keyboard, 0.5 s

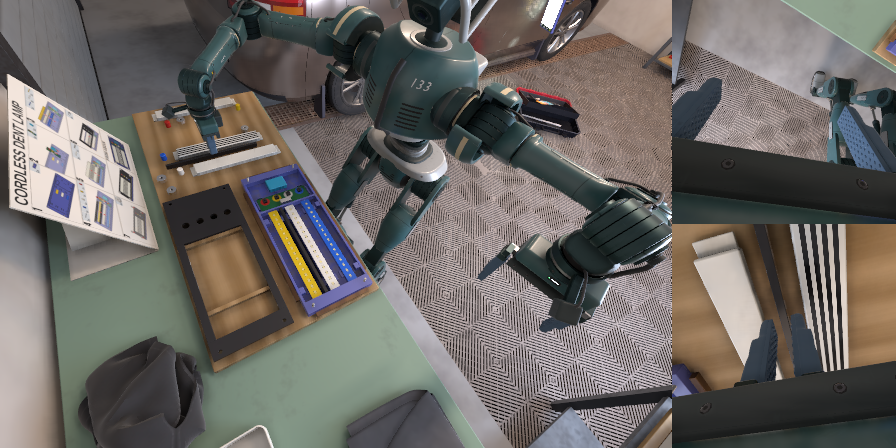R -297 687 727, 0 100 0, -48 0 88, 15. L 365 463 193, 0 100 0, -70 0 72, 110. Base. Camera 1564, 10 82 57, 99 -12 0

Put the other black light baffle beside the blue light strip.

R> f14
